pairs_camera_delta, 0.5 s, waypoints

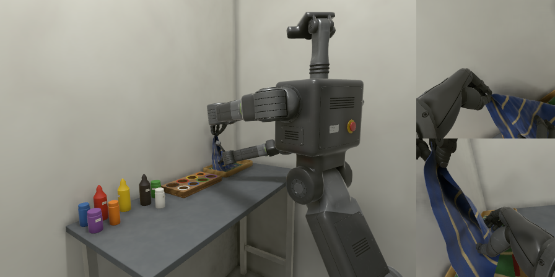R 92 135 1578, -43 44 79, 68 -41 61, 49, tips 15 15 125, 21 78 126, 4 79 126, -13 79 122, -28 81 109. L 54 -32 1538, -30 83 47, 63 54 -56, 0, tips 14 -40 124, 22 -51 126, 4 -49 124, -12 -50 121, -27 -49 109. Base. Camera 448, -3 -99 -16

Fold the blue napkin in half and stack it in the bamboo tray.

R: position x=+0 y=+8 z=-1 grip=-20 thumb thumb_x=+1 thumb_y=+15 thumb_z=-2 index index_x=+0 index_y=-9 index_z=-1 middle middle_x=+0 middle_y=-6 middle_z=-1 ring ring_x=+0 ring_y=-7 ring_z=+0 little little_x=+0 little_y=-7 little_z=+0 | L: position x=+9 y=-12 z=-7 rotation rx=+0.0 ry=-0.1 rz=+0.0 thumb thumb_x=+3 thumb_y=-16 thumb_z=-6 index index_x=-2 index_y=+12 index_z=-5 middle middle_x=+0 middle_y=+3 middle_z=-1 ring ring_x=-1 ring_y=+0 ring_z=+1 little little_x=+0 little_y=-1 little_z=+0 | base forward=+0 left=+0 turn_left=+0.0
